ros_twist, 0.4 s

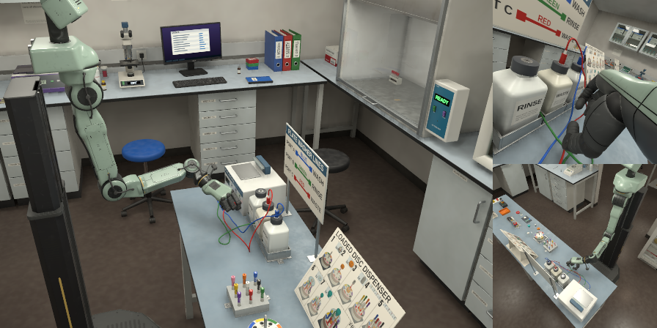R 613 -76 118, 39 -21 -90, 36 -86 36, 15, tips 22 32 129, 23 80 131, 8 53 89, -14 48 80. Base. Camera 160 -1668 1208, 27 84 -46, 95 -30 1

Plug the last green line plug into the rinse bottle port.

twist: {linear: {x: -0.086, y: -0.024, z: -0.109}, angular: {x: 0.83, y: -0.39, z: -0.64}}
gripper: {position: 0.015}
thumb: {thumb_x: 0.000, thumb_y: 0.000, thumb_z: 0.000}
index: {index_x: 0.000, index_y: 0.000, index_z: 0.000}
middle: {middle_x: 0.000, middle_y: 0.000, middle_z: 0.000}
ring: {ring_x: 0.000, ring_y: 0.000, ring_z: 0.000}
cmd_vel: {linear: {x: 0.000, y: 0.000}, angular: {z: 0.000}}
